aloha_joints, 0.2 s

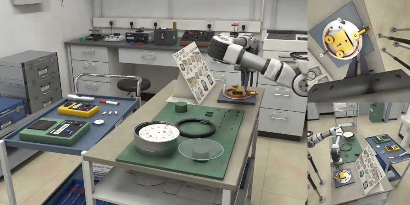R joints -7 108 88 116 72 84 -7, 501 -345 106, -1 1 -100, -98 20 1, 10. Torso joints 612. Base. Camera 341 1399 632, 34 -87 -35, -93 -36 -2
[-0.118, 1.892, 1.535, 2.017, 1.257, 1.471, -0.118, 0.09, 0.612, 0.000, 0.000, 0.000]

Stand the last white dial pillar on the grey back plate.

[-0.106, 1.873, 1.568, 2.025, 1.292, 1.444, -0.130, 0.00, 0.612, 0.000, 0.000, 0.000]
